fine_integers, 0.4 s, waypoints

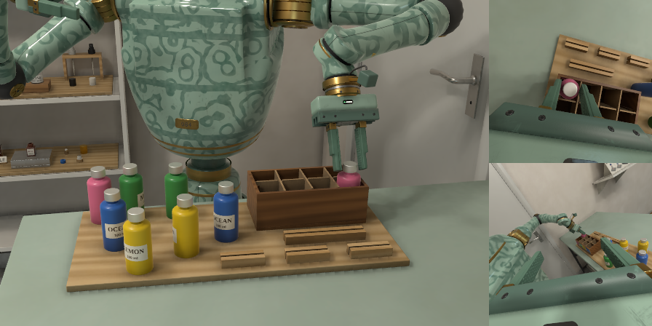R 413 -85 1226, -2 98 -18, 98 -2 -19, 110. L 439 420 969, 44 21 -87, 42 -91 0, 35. Base. Camera 1441 506 1370, -89 -25 -38, -27 96 1
41264,-8532,122573,-14240,-11884,-9719,11000,43852,41966,96867,-28613,-6350,-7527,3531,0,0,0

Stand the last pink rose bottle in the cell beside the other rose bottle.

41258,-8525,122576,-14237,-11887,-9723,11000,44350,40136,99413,-28837,-5961,-7476,3531,0,0,0
